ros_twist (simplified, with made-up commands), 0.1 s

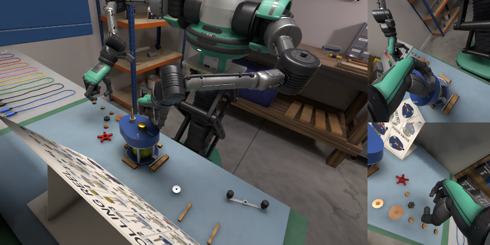R 483 -234 113, 0 0 -100, 100 -1 0, 18, tips 17 24 106, 17 70 108, 7 43 74, -10 41 66, -21 39 59. L 483 54 149, -1 -3 -100, 46 89 -3, 16, tips 19 -31 124, 24 -64 125, 6 -61 125, -9 -40 61, -21 -40 55. Base. Camera 857 358 525, -70 -38 -60, -56 82 12

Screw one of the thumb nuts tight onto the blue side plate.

right_twist: {linear: {x: 0.000, y: 0.000, z: 0.000}, angular: {x: 0.00, y: 0.00, z: 0.00}}
right_gripper: {position: 0.018}
right_thumb: {thumb_x: 0.000, thumb_y: 0.000, thumb_z: 0.000}
right_index: {index_x: 0.000, index_y: 0.000, index_z: 0.000}
right_middle: {middle_x: 0.000, middle_y: 0.000, middle_z: 0.000}
right_ring: {ring_x: 0.000, ring_y: 0.000, ring_z: 0.000}
right_little: {little_x: 0.000, little_y: 0.000, little_z: 0.000}
left_twist: {linear: {x: 0.005, y: 0.000, z: 0.001}, angular: {x: -0.03, y: -0.01, z: -1.03}}
left_gripper: {position: 0.001}
left_thumb: {thumb_x: 0.000, thumb_y: 0.000, thumb_z: 0.000}
left_index: {index_x: 0.000, index_y: 0.000, index_z: 0.000}
left_middle: {middle_x: 0.000, middle_y: 0.000, middle_z: 0.000}
left_ring: {ring_x: 0.000, ring_y: 0.000, ring_z: 0.000}
left_little: {little_x: 0.000, little_y: 0.000, little_z: 0.000}
cmd_vel: {linear: {x: 0.000, y: 0.000}, angular: {z: 0.00}}
